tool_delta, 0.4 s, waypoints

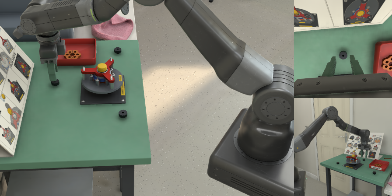R -271 816 1086, 1 100 0, -7 0 100, 36. Base. Camera 1705, 2 64 77, 100 -3 0

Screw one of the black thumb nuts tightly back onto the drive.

R499501534500501500500
